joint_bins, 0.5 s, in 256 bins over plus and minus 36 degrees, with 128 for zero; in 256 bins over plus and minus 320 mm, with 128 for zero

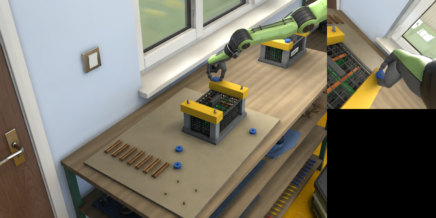R joints 43 40 38 -63 51, 550 -639 170, 0 0 -100, 28 -96 0, 14, tips 10 26 124, 19 65 126, 6 45 70, -10 41 62. Torso joints 867. Base. Camera 1855 198 1037, -62 -55 -55, -64 77 -6

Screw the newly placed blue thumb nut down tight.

128 128 128 128 128 26 122 130 128 133 126 128 128 128 128 128 128 128 128 128 128 128
